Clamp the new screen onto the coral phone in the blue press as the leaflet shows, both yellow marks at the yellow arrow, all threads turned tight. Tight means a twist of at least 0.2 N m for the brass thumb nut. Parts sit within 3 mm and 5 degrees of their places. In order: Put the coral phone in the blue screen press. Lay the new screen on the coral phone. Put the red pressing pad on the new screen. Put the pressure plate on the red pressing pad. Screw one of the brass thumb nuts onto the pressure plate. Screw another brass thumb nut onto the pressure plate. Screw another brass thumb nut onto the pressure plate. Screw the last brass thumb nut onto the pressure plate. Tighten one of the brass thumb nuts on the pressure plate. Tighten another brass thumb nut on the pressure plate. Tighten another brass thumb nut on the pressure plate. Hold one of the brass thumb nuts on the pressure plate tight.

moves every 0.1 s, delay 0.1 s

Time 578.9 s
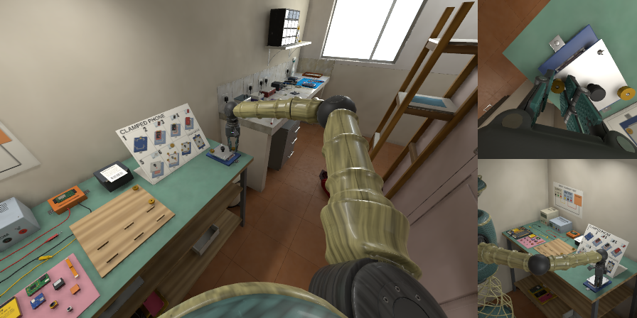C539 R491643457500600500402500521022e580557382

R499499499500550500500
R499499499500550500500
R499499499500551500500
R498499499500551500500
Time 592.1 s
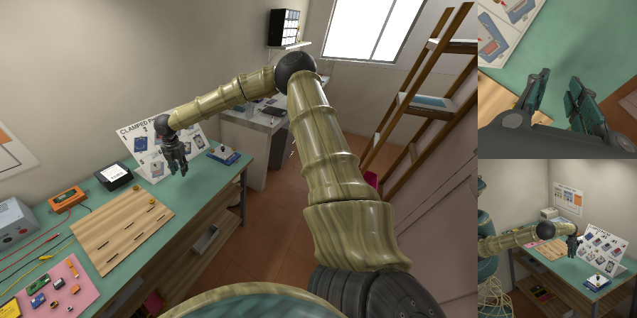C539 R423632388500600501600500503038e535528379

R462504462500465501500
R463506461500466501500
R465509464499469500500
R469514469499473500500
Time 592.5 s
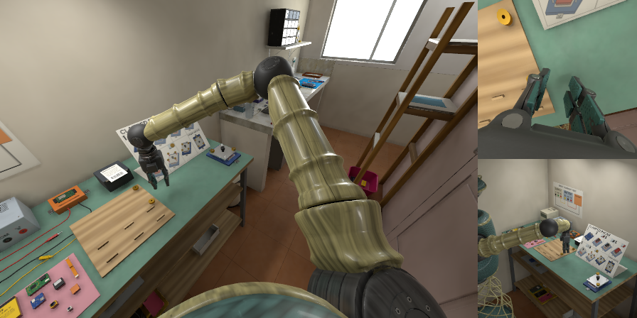C539 R409635374500600500588500547038e520532378

R476518477500480500500
R484520484500488501500
R492519490500494501500
R497516496
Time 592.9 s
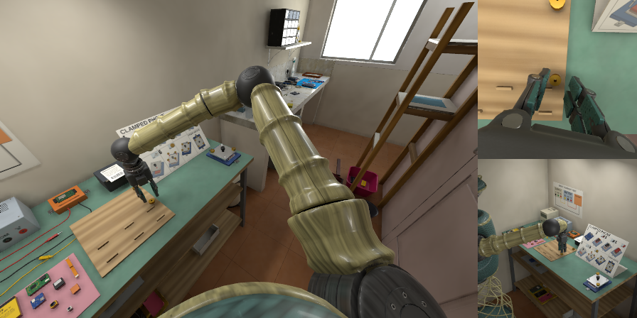C539 R401643366500600500576500565038e510537378

R500508499
hold
R500499500
hold
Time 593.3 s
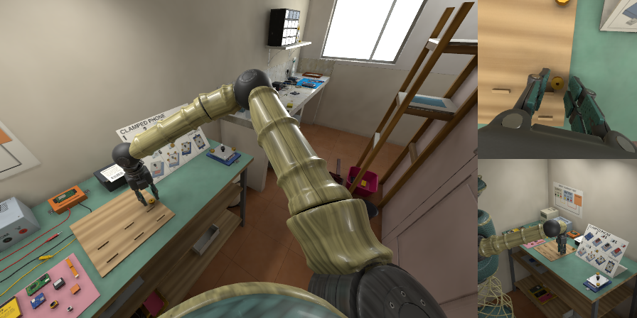C539 R401645366499600500576500565038e510538378

hold
hold
R501500499
R501501500
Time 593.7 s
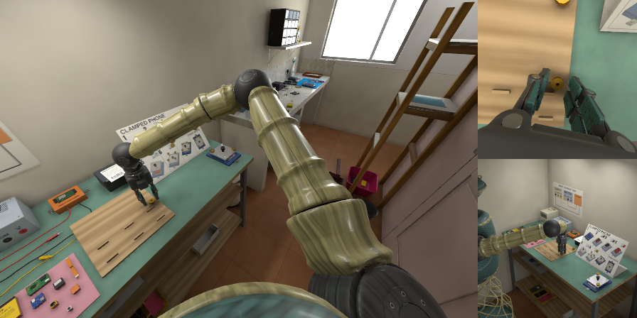C539 R401646366499600500576500565038e510538378

hold
hold
hold
R500504499
R501508499
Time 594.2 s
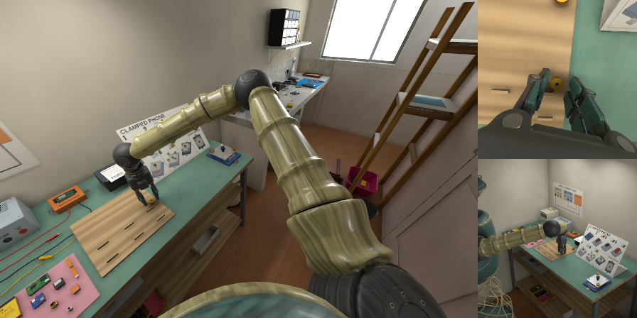C539 R401646366499600500576500565038e510539378

R501510499
R500508500500500499500
R500505500
hold
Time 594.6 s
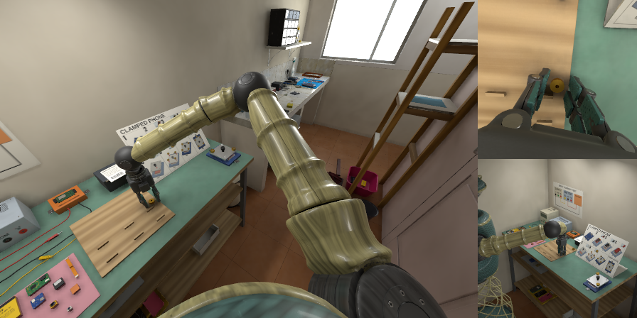C539 R402650366500600500576500565038e509540379

hold
R500499500500500500475
hold
hold
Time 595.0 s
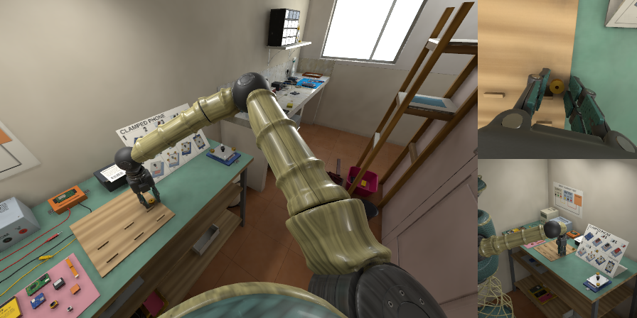C539 R402650366500600500576500565022e509540379

hold
hold
hold
R500492499
R500482500500499500500e508496501
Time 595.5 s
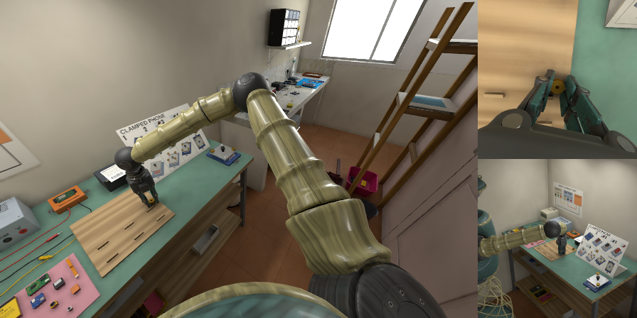C539 R402649366500600500576500565022e509539378

R503473505500496500500e513492501
R508469511500491500500
R515470521499481500500
R522476531499472500500
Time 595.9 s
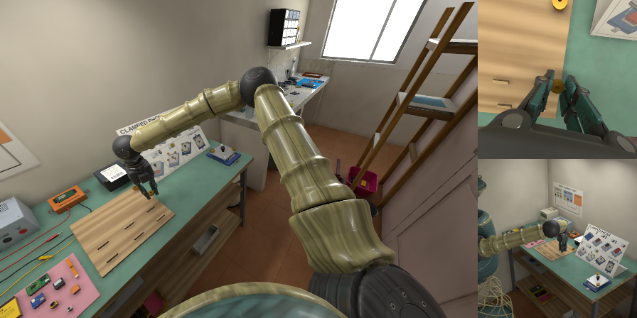C539 R405636371500600500564500577022e518536380

R527485539500467500500
R528490541500464500500
R529494541500462499500
R529497541500462499500
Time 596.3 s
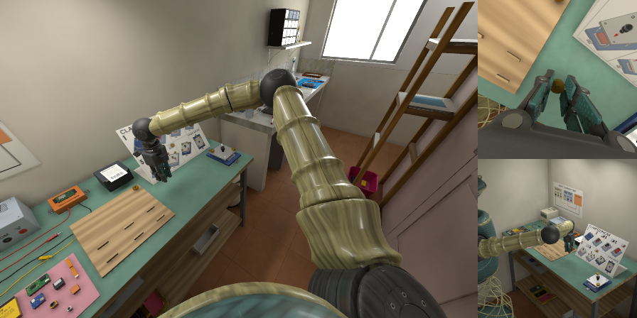C539 R418631389500600500516500599022e533540383

R529499542500462500500
R529499542500462500500
R529499541501462500500
R529499541501462500500
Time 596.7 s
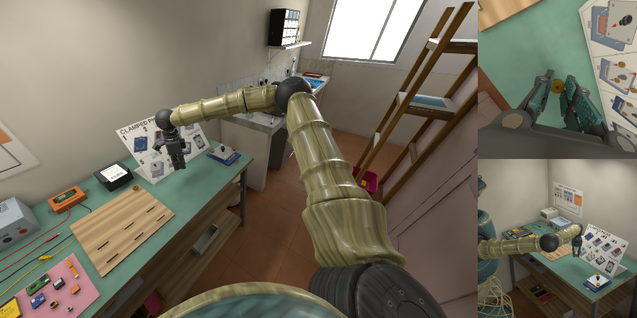C539 R433630410500600500452500588022e546545385

R529499542500462500500
R528500542500462500500
R529500542501462500500
R529499541501462500500
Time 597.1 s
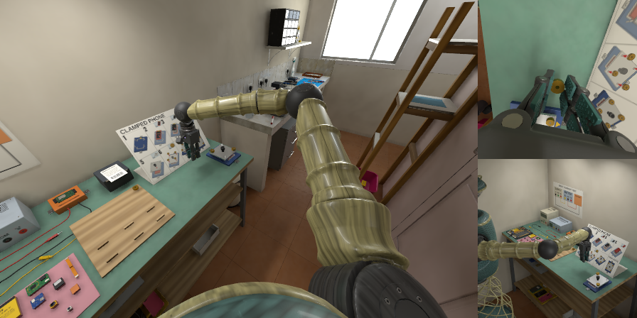C539 R444630427499600500415500553022e555551386

R528498540500462499500
R529499541500462499500
R528500541501462500500
R529499542501462500500
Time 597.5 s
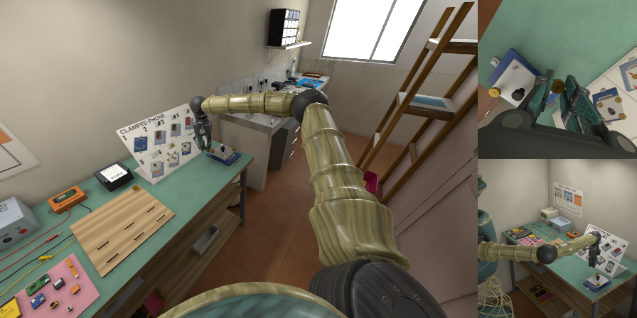C539 R459630448500600500401500490022e560555386

R529500541501464500500
R526502538500468500500e504513501
R522503533500477500500
R518504527501485500500
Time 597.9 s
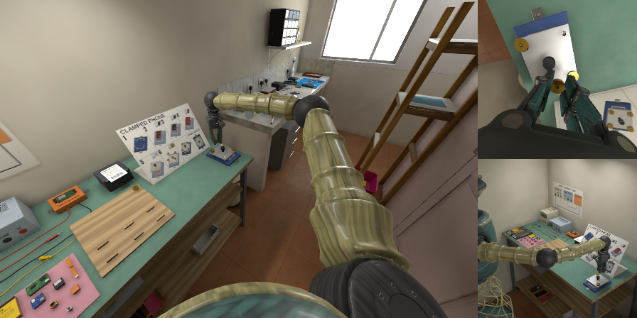C539 R470632464499600499413499451022e561560387

R511505517
R505507507501498499500
R502505502
hold
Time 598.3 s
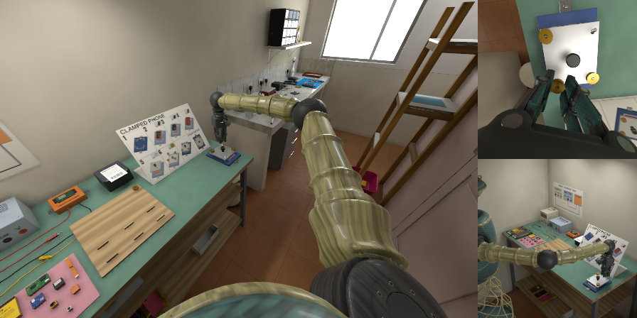C539 R473634467500600500415500447022e561562387

hold
hold
hold
R499500499
R498499499
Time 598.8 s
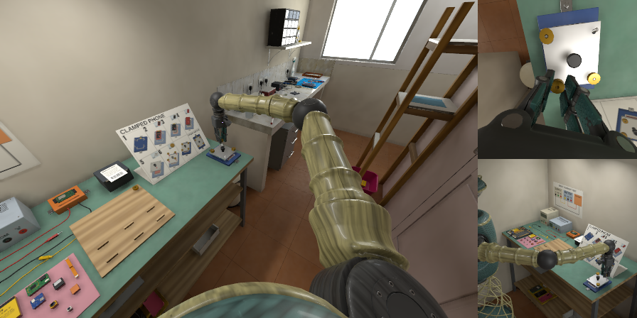C539 R472634467500600500415500447022e561562387

hold
R499499499
hold
hold
R500504505
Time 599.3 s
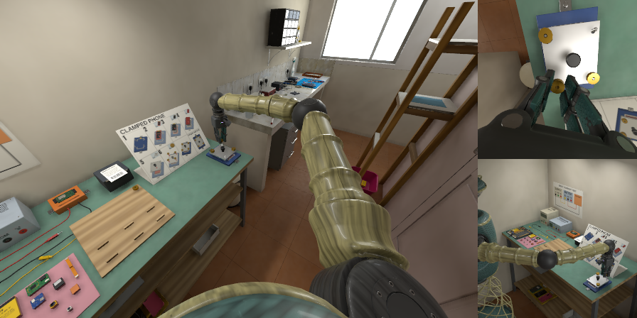C539 R472634467500600500415500447022e561562387

R500509509
R499512507
R499511504
R500509501
